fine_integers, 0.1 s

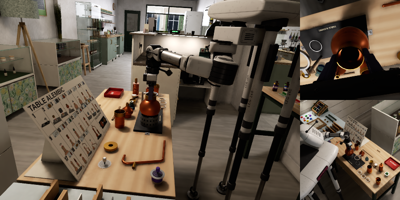R 603 -36 177, 1 0 -100, 38 93 0, 58. Base. Camera 922 867 511, -31 -88 -35, -95 31 6
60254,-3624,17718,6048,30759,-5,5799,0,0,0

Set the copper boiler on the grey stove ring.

60254,-3623,17018,6042,30760,-14,4900,16,12,0
